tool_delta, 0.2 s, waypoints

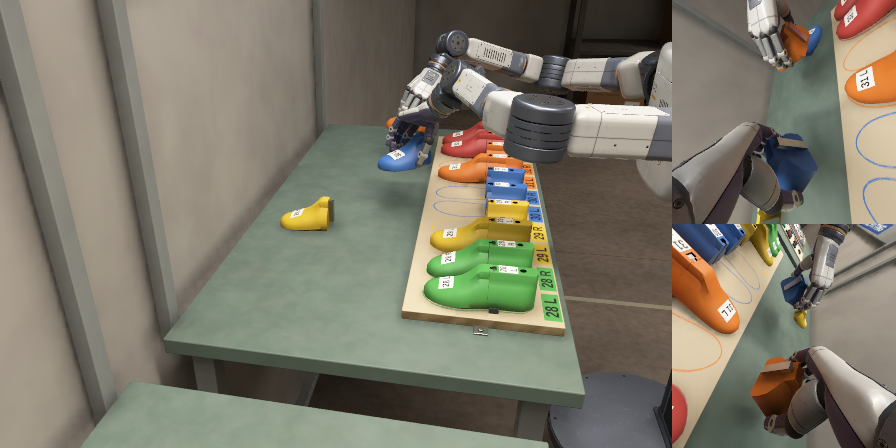R 207 478 1554, -32 93 16, -45 0 -89, 69, tips 15 6 125, 21 90 126, 4 91 126, -12 84 121, -26 83 111. L 162 478 1287, -32 94 -14, 42 1 -91, 68, tips 15 -7 124, 21 -90 126, 4 -91 126, -12 -84 122, -27 -85 109. Base. Camera 585, -1 45 89, 100 2 0

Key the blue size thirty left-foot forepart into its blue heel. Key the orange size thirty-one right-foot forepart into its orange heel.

R595496465492501480486t503543491i499475498m500484498r501494499l499504498 L552577482519500553486t501457489i500527497m501516498r501505500 B500500500
